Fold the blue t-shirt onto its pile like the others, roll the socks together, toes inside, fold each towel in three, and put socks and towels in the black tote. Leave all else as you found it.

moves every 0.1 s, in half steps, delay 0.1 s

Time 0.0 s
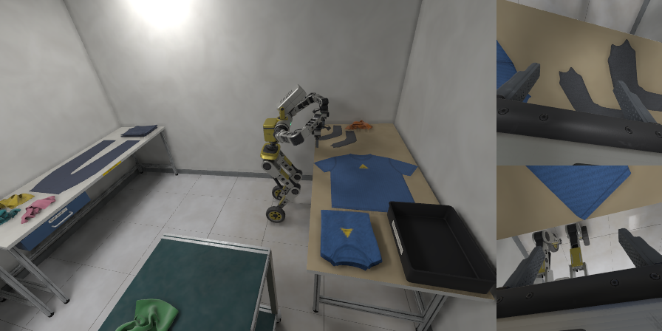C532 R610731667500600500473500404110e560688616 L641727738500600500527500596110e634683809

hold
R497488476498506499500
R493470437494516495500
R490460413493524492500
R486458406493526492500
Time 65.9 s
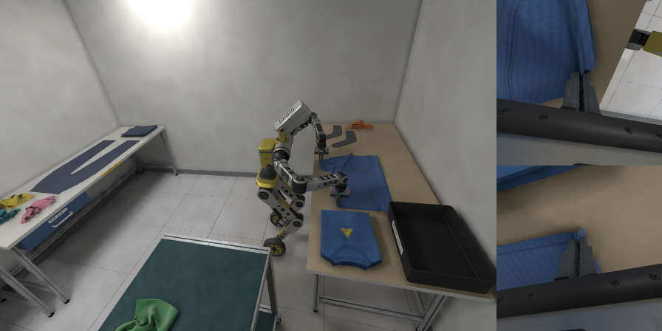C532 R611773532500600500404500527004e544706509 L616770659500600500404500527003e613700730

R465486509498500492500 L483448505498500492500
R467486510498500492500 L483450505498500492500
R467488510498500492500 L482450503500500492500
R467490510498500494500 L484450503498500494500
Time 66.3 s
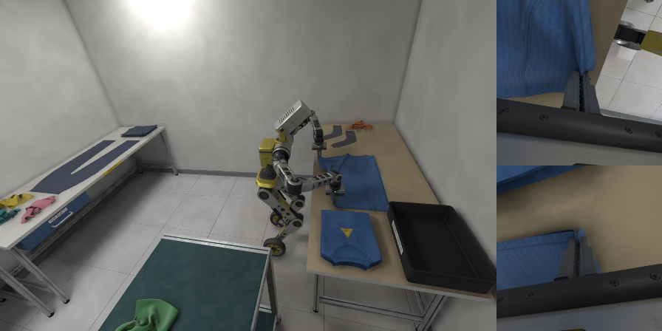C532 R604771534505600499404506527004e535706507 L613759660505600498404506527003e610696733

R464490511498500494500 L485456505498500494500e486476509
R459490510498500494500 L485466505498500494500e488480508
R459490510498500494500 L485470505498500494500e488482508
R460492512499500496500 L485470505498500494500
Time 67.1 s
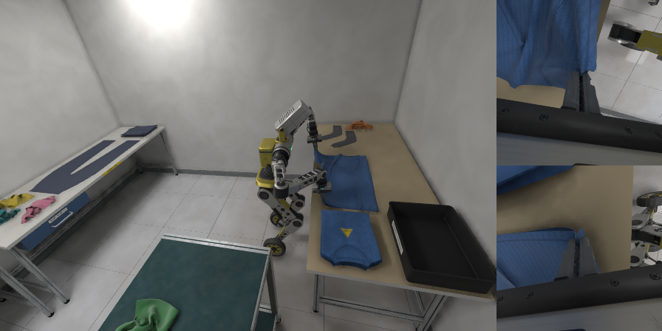C532 R588766539514599496405515526004e516709506 L606743662514599496405515526003e605689736

R477494507 L494482502501500496500
R492498502 L498492501
R500500500500500500500
hold
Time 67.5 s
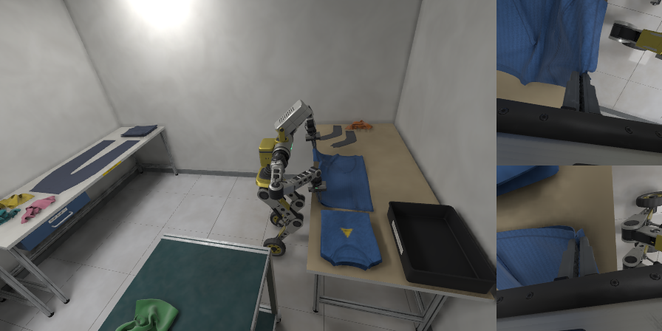C532 R583765540516599495405517526004e511710507 L605739663517599496405517526003e604687736

hold
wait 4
R510498497502500506500 L520502496499500504500
R515496495504500513500 L541502490500500508500
R519496494505500517500 L551502489502500508500
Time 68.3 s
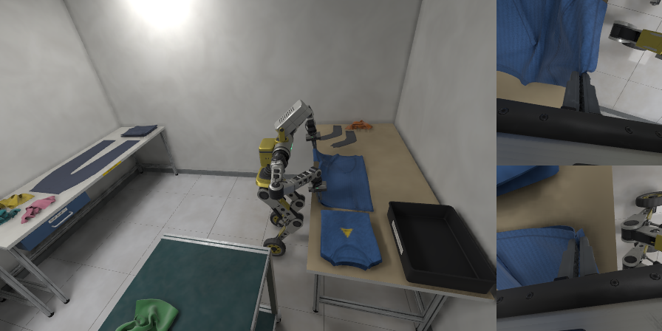C532 R583765540515599496405516527004e512710507 L606739662516599496405516526003e604687736

R519494494505500517500 L550502487502500508500
R520492496505500517500 L548500487502500508500
R520494496505500517500 L550500487502500508500
R517494495505500515500 L550500487502500508500e516496476
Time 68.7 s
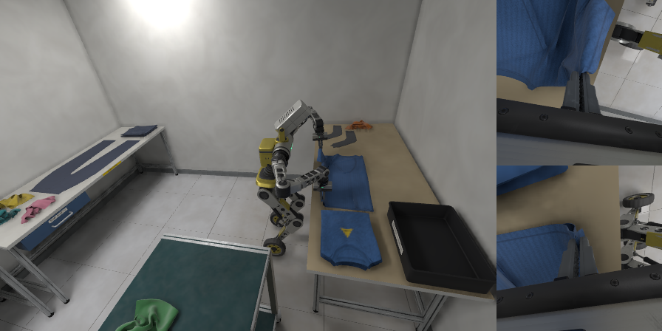C532 R587764539502600500404502527004e522707506 L617739659509600497404509527003e608689733

R517494495505500515500 L550502487502500508500e515494474
R517498495503500516500 L548506485502500508500
R516502497502500514500 L545514488503500510500
R513504496504500513500 L544516487503500510500
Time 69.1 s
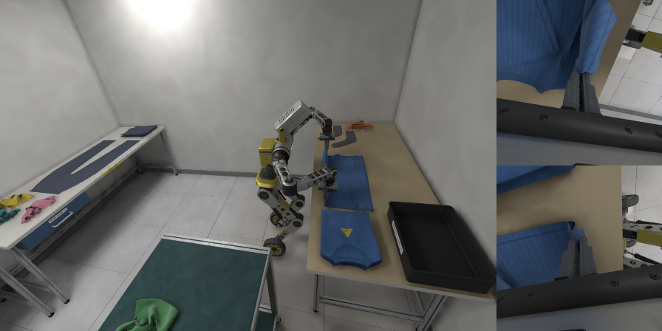C532 R591763538490599503404490527004e531706507 L628740657502600499404502527003e612688727

R513504496504500513500e531488505 L544516487503500510500
R515504495504500513500 L544516487502500508500
R515502495504500511500 L545516488502500508500
R513504496504500513500 L545516488503500510500
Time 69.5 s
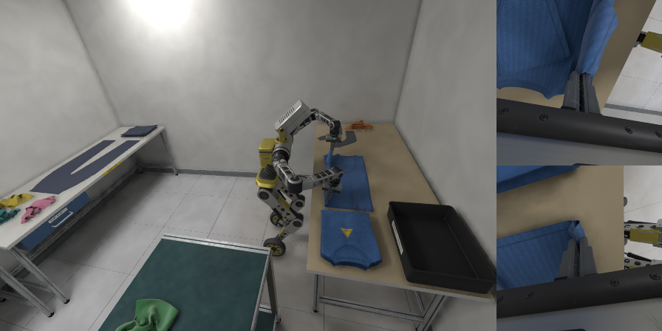C532 R594763537480598506406479526004e538704508 L637744654495600501404494527003e616690721

R513504496504500513500 L544516487503500510500
R515504495504500513500 L544518487503500510500
R515504495502500514500 L542518487503500510500
R513508496502500514500 L540522488502500508500
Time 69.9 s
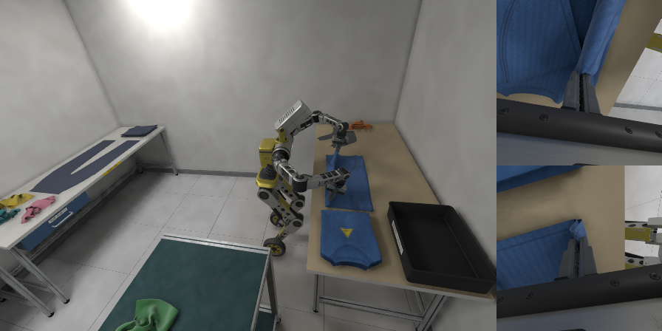C532 R598764536470595509408469526004e545704510 L647747651487599503404487526003e620693713

R513510496504500511500 L538528488502502506500
R513510496504500511500 L537532491502502506500
R513510496504500513500 L535532491502500506500
R511510496504500513500 L534532489502498506500
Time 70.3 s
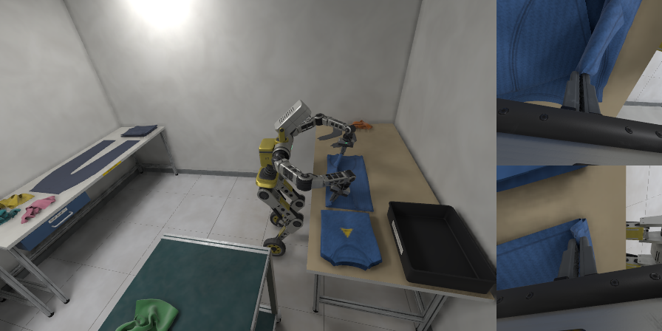C532 R600766535461592511412460525004e553704512 L655753649481598505406481527003e624697705

R511510496504500513500 L534532489502500506500
R513510496504500513500 L536532489502500506500
R513512496504500511500 L536532489502500506500
R510512497503500510500 L529530491
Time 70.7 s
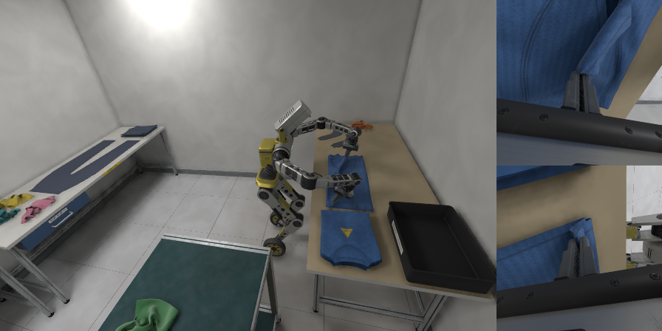C532 R603768534452587514417450523004e560706515 L663760647477597506407476526003e626702695

R506510498500500506500 L521528494501500502500
R504510499499500504500 L520526496
R506510498501500504500 L517528495
R508512498501500504500 L519528494501500502500
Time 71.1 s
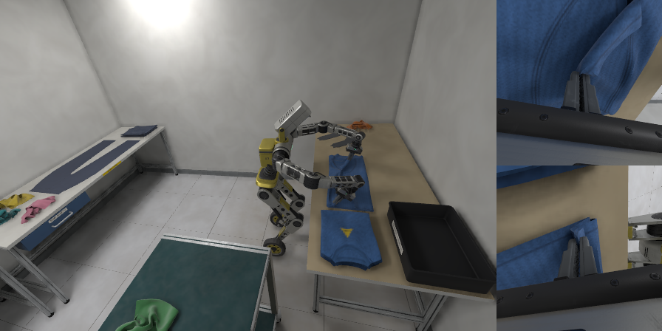C532 R605771534447584515419445523004e564708518 L668766645474596507407473526003e627706687

R506510498501500504500 L517526495
R504506499 L510516497
hold
hold
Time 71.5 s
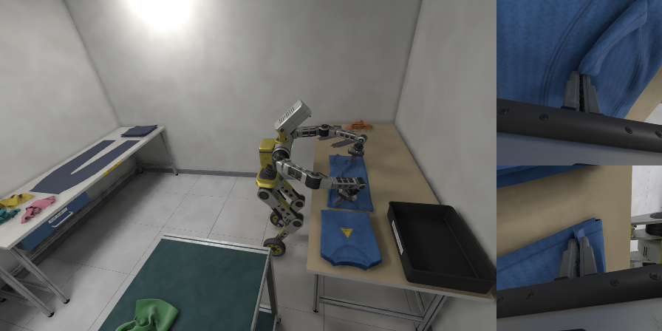C532 R606773533445582516421443522004e566710519 L672771644473596507407472526003e627710680

hold
hold
R500500500 L502498499
hold
L502500499
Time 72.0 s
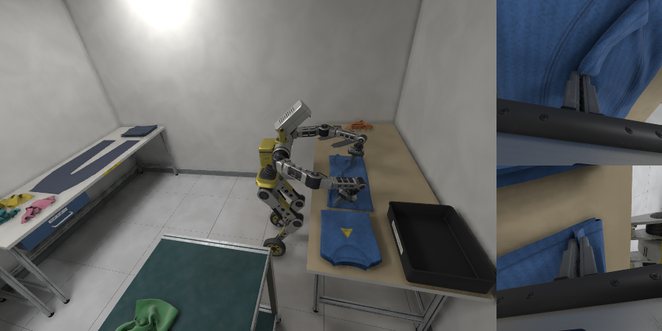C532 R606772533445582516421443522004e566710520 L672771644474596507407473526003e627710680

hold
hold
hold
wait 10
R500500500501500502520 L500500500500500500521
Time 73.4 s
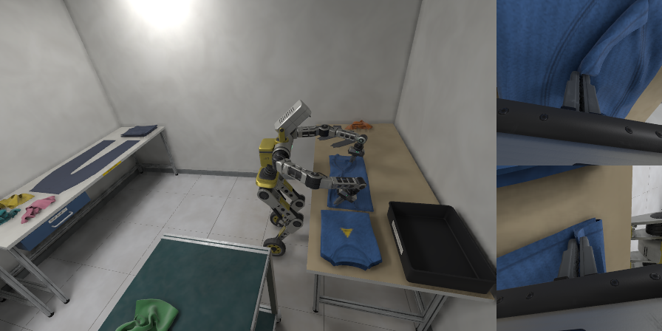C532 R606772533445582516421443522004e566710519 L672771644473596507407473526003e627710680

hold
hold
hold
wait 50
R511498496498500492500 L511500496500500492500
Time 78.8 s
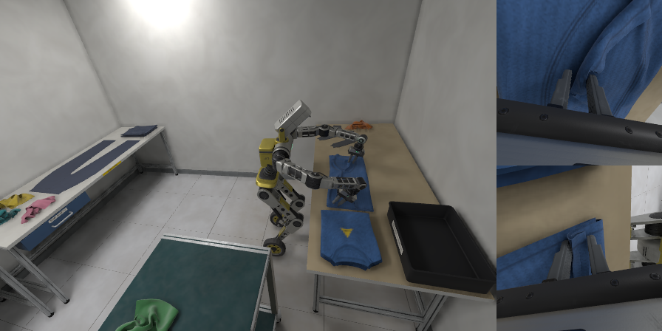C532 R606772533445582516421442522024e567710520 L672771644473596507407473526024e627710680

R525496492496500487500 L524498495497500484500
R531494491495500485500 L528496496495500483500
R531496493496500487500 L530496497495500483500
R531496493496500487500 L530496497495500483500
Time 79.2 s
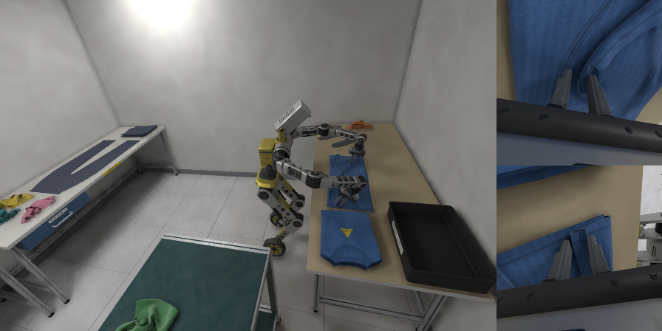C532 R611772532452587514417450524024e567709520 L677770643483599505405483526024e627709681

R529496491495498485500 L528496496495500483500
R529496491495500485500 L528496496494500481500
R529492491495500485500 L528492496495500483500
R524474495496500480500 L521476500496500487500
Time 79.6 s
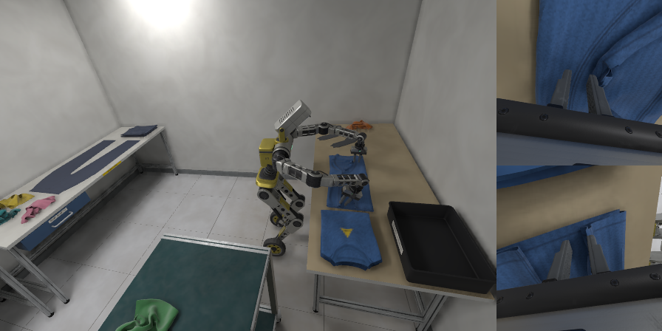C532 R617771530462592511412460525024e568708520 L683769642497600501404497527024e627708684

R516454499495500476500 L514456504498500492500
R511444501492500475500 L511446507498500494500e498466507
R511442501492500475500 L511446507499500496500
R513444500492500475500 L509446508499500496500
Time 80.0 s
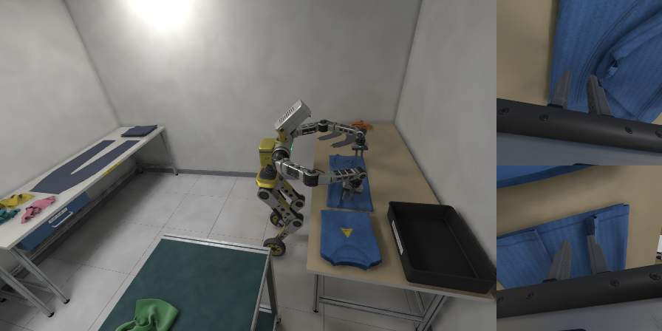C532 R621761530478597506406477526024e563703518 L686760643503600499404503527024e627703686

R513448500493500477500 L508450506499500496500
R508466500495500485500 L505468503
R502488499
hold
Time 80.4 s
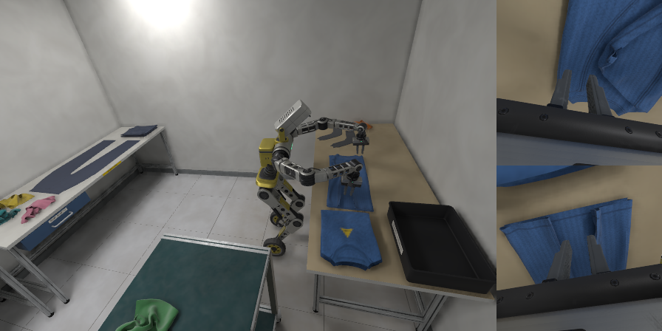C532 R623752530492600502404492527024e557699515 L688752644505600498404505527024e626698687

hold
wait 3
L500502500
hold
hold
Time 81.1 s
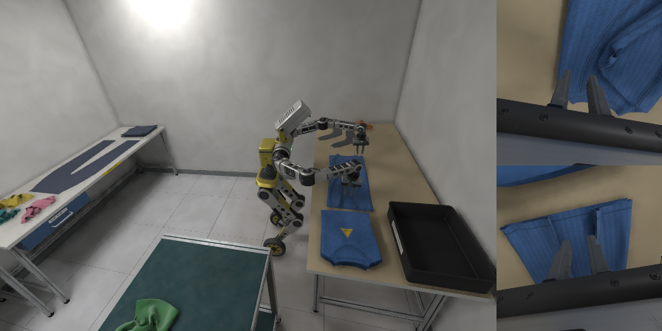C532 R623752530492600502404491527024e557699515 L688752644505600498404505527024e626698687

hold
B501500497
B504500488
L500500500 B507500474
R499502498 L501500498 B510500460
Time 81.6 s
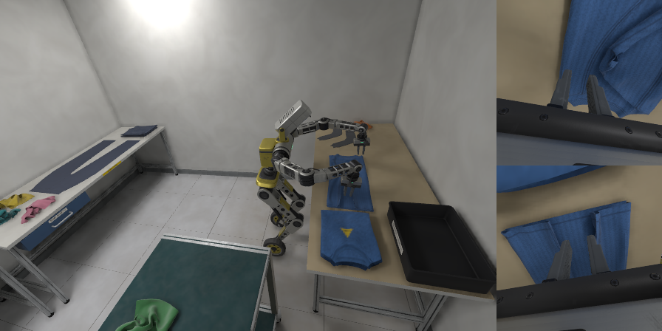C532 R621752528492600502405491529024e556699514 L689752640505600498404505529024e627698685

B512499449
R498500499 L499500496 B514499439
B516499432
R499500498 L499500498 B518499427
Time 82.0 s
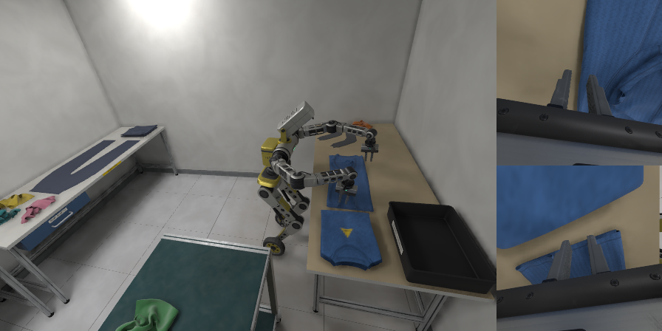C532 R607752512492600504411491544024e542699510 L692752612504600498410505544024e638698668

R499500498 B519499425
B518499425
B517499428
B516499433
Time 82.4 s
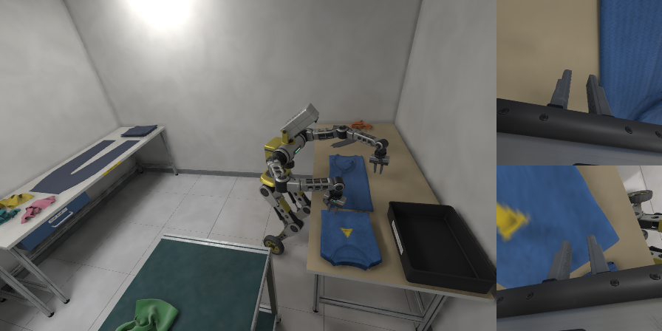C532 R584752494493600505423491563024e520699506 L690752572504600497423505563024e649698639

B514499442
B511499452
R501500502 B508499464
R502500501 L501500502 B506500477
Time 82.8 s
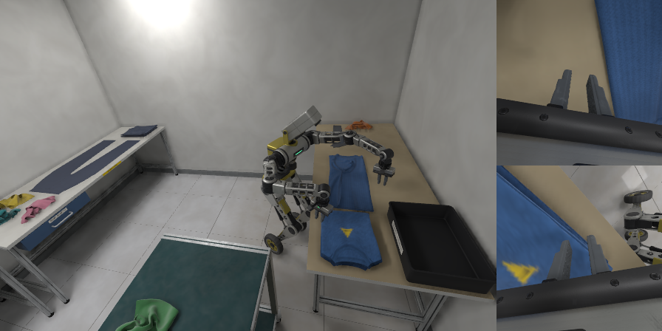C532 R565752484494600507434491575024e503699507 L682752544503600496434505575024e653698615

L503500503
R504498501e502492501
hold
hold
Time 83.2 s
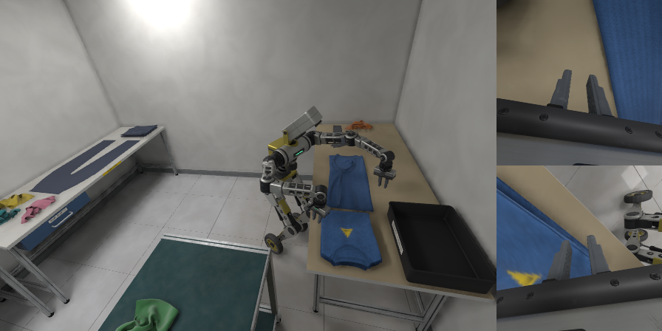C532 R563752483494600507436491576024e499698508 L681752541503600496436505577024e654698610

hold
hold
hold
R509502514500484500518 L494502495500506500518
R516504526499470498500 L487504491500514500500
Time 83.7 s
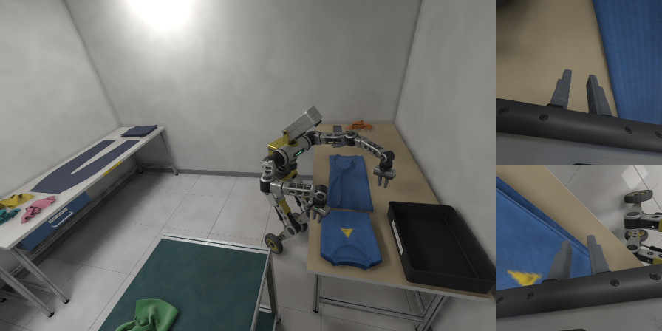C532 R563752483494600507436491576024e500698508 L681752540503600496436505577024e654698610

R523504533501464498500 L484504490502516499500
R523504533501464498500 L484504490502516499500
R523504533499464498500 L486504490500516500500
R520504531499464498500 L486504490500516500500
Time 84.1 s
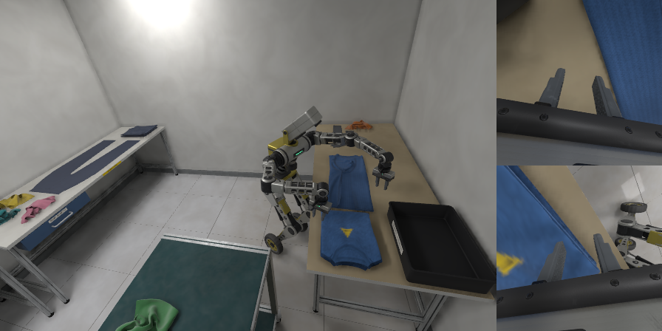C532 R567753489494600506419492559042e501698508 L678753538503600496445505583042e653699609

R520504531502464499500 L484504490502516501500
R522506531502464499500 L484504490502516501500
R523504533501464498500 L486504490500516500500
R520504531499464498500 L486504490500516500500
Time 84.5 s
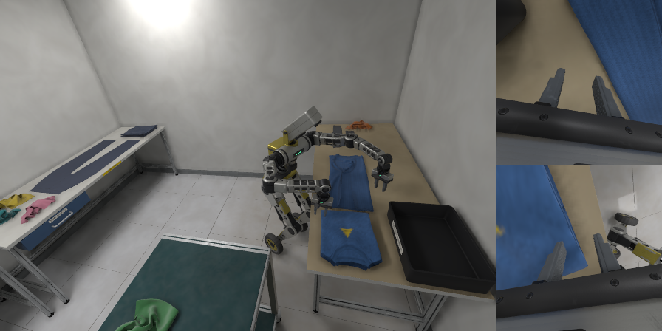C532 R571754496494600504406493535042e504699508 L675754536502600497455503589042e651699606

R520504531499464498500 L484504490500516500500
R523504533501464498500 L484506490500516500500
R523504533501464498500e519492500 L484506490500516500500
R520504531501464498500e519494500 L484504490502516499500
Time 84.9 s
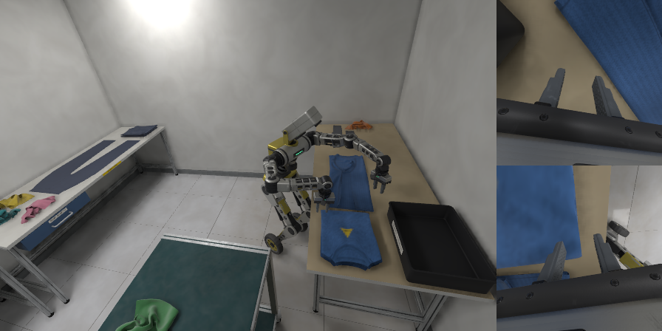C532 R576755503495600503400494508042e507699507 L672755534502600497466504594042e650700605

R520504531501464498500 L486504490502516499500
R522504531499466498500 L487504491500516500500
R523504533499466498500 L487504491501516502500
R523504533502464499500 L486504490502516501500
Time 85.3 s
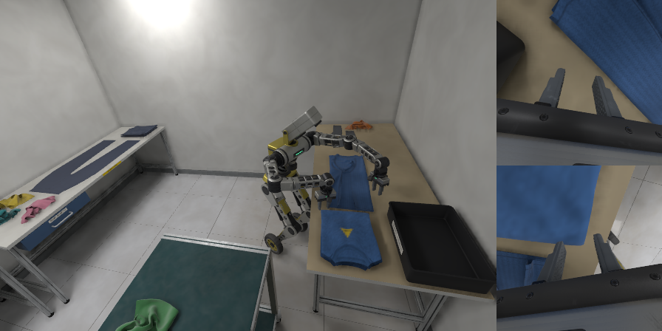C532 R580756510495600501402496482042e511698507 L668756532501600497478503597042e649701603

R520506531502464499500 L484504488502516499500
R520504531499464498500 L484504490500516500500
R523504533499464498500 L485504492500516500500
R523504533501464498500 L485504492500516500500
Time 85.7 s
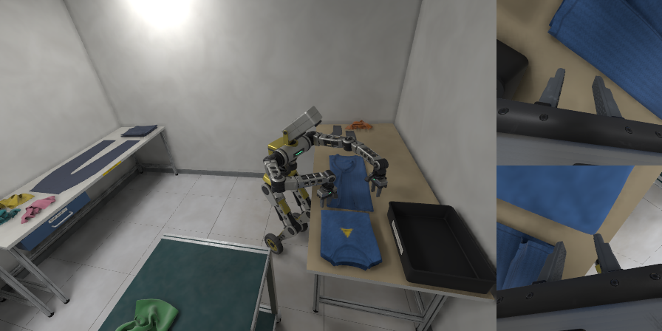C532 R585756517496600501410497456042e516699508 L665756530501600498490502599042e646701600

R522504531501464498500 L486506490502516499500
R522504531501464498500 L486506490502516499500
R523506533501464498500 L484504490500516500500
R521504533499464498500e525494505 L484504490500516500500
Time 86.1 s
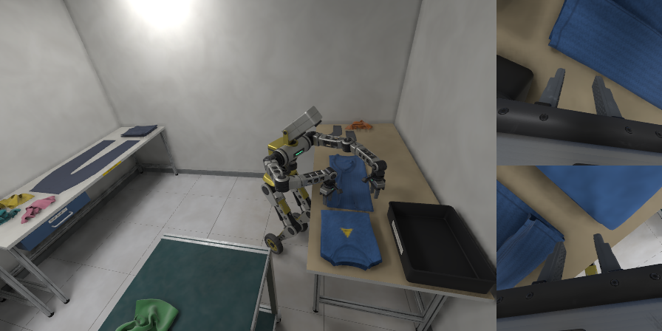C532 R590757524497600500426498433042e521700508 L662758528501600499502501600042e644702598

R521502533499464498500 L484504490502516501500
R522504531499466498500 L486504490502516501500
R522506531502466499500 L486504490500516500500
R522504531502464499500 L487504491500516500500
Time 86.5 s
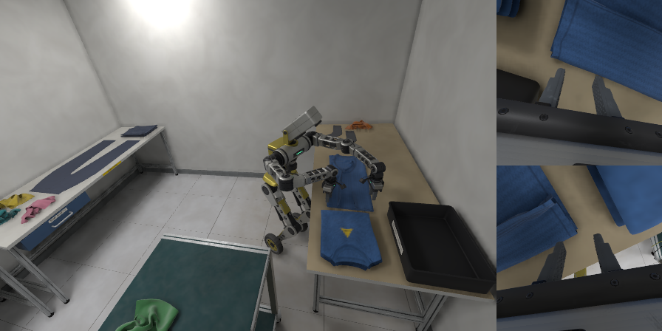C532 R594758531499600499446499416042e526699509 L659758525500600500514500599042e641703595

R523504533501464498500 L484504490500516500500
R520504531499466498500 L484504490500516500500
R512502519499480498500 L492502494
hold
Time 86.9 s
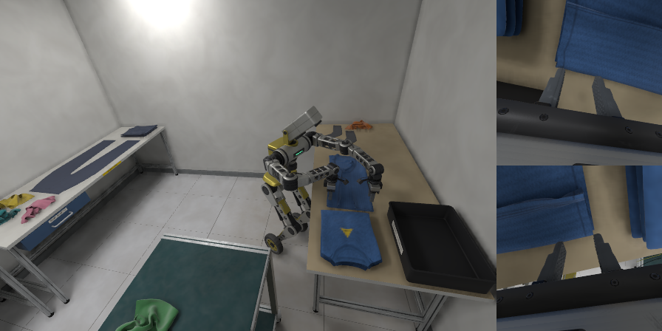C532 R599759538500600500470500405042e532700511 L656759523500600500526500597042e639704593

hold
R500500500500500500500
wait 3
R498500501 L501500502
hold
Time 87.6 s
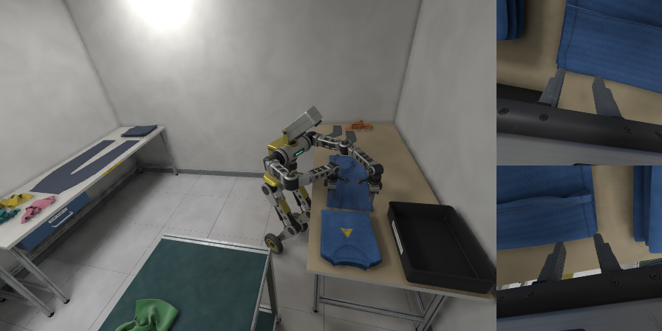C532 R600759539500600500473500404042e533700511 L656759523500600500527500596042e638704593

hold
hold
R502524499 L499524496
R504548499 L498548492
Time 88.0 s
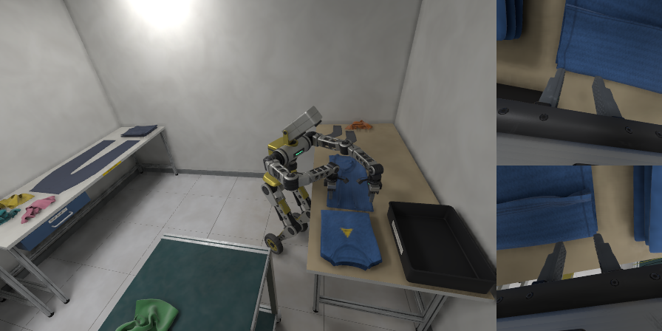C532 R599759539500600500473500404042e533700511 L656759523500600500527500596042e639704594

R504560499 L498560492
R502556499 L500554494
R502540501 L501540496
R502522499 L501524498
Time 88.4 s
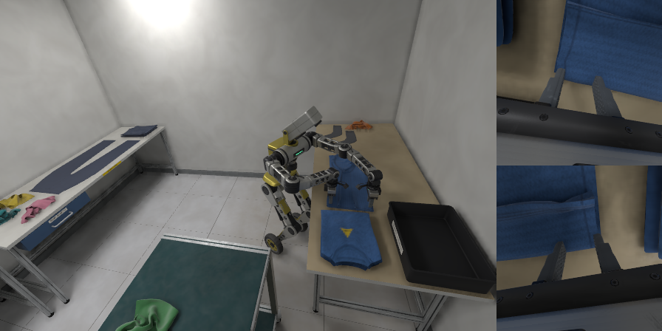C532 R600770539500600500473500404042e534706511 L655770522500600500527500596042e636710591

R500514500 L500514500
R500512500 L500512500
R500512500 L500514500
R500512500 L500512500
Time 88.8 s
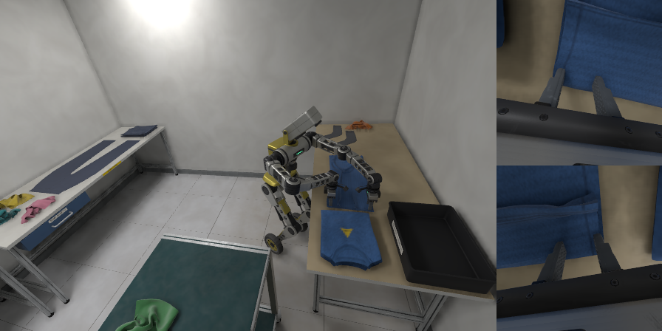C532 R600774539500600500473500404042e535708511 L655775522500600500527500596042e635713591

R500508500 L500508500
hold
hold
hold
R500504500501500502490 L500504500502500499490
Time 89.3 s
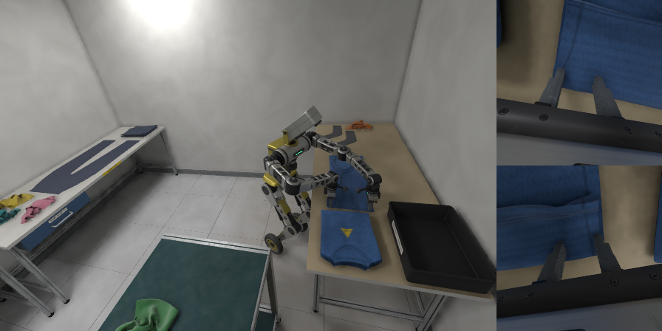C532 R600775539501600499473500404042e535709511 L655776522500600500527500596042e635713590

R500504500501500502490 L500504500502500499490
R500504500502500499490 L500504500500500500490
R498504501502498499490 L500504500500500500490
R498506501500498500490 L500504500501500502490
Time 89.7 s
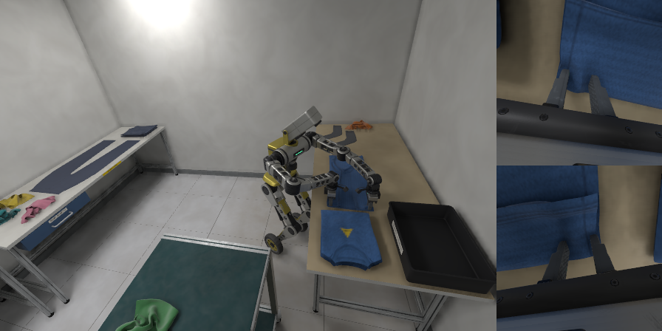C532 R600775539500600500472500404030e535709511 L655776522501600500527500596030e634714590

R498506499500500500490 L498506501501500502490
R499504498501500502490 L500504500500500500490
R499504498501500502493 L500504500500500500494
R500506500500500500494 L500506500502500499494
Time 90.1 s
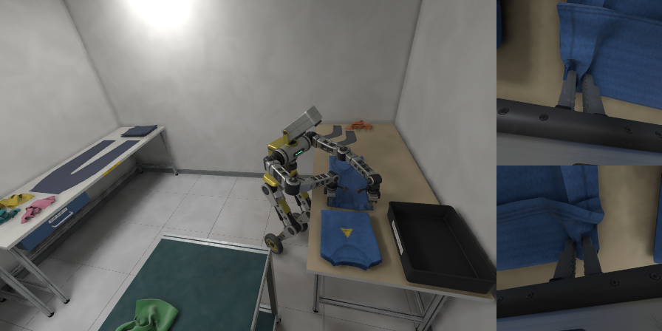C532 R600775539500600500473500404012e535709511 L655776522500600500527500596011e634714590

hold
L500504500
hold
L500504500500500500490
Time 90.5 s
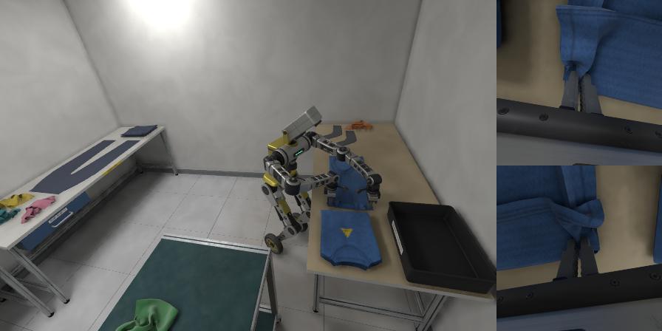C532 R600775539501600500473500404006e535709511 L655776521500600500527500596005e633714590

hold
hold
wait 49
R498494499 L499494498
R497484497 L499484496
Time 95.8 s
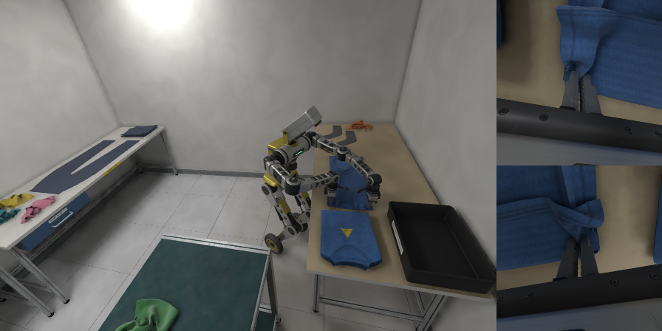C532 R600775539501600500473500404006e535709511 L655776521500600500527500596005e634714590

R498478494 L499476496
R499474496 L499474496
R499474496 L499474496
R498474494 L498472494
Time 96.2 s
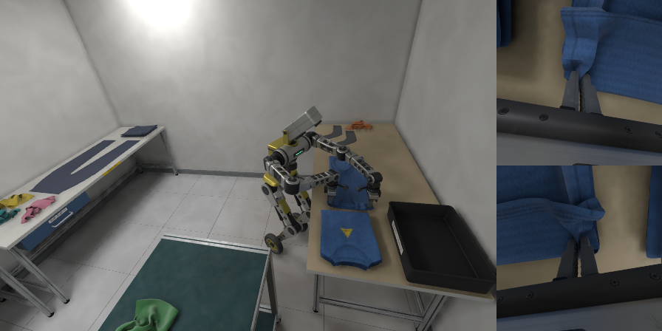C532 R600771538501600500473500404006e534707510 L655771521500600500527500596005e632712589

R497464490494500502500e499470502 L498464492494500502500
R496456487489500504500 L496456487489500504500
R496452487487500506500 L498450486487500504500
R495452485487500504500 L495450485487502504500
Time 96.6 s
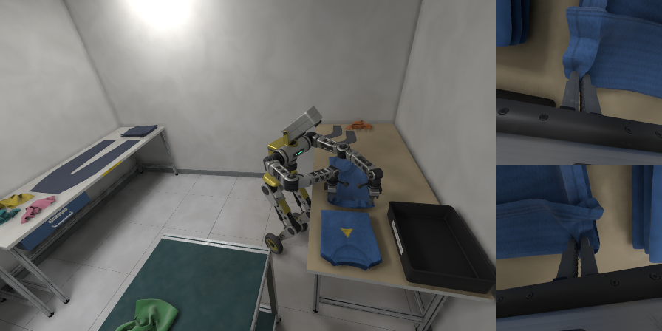C532 R599764536499600496473496404006e533701511 L655764519499600496527504596005e634708590

R495450485487502504500 L495452485487502504500
R495450485487502504500 L497452484487500504500
R497452482487500504500 L497452484487500504500
R495456485487500504500 L497454484487500504500
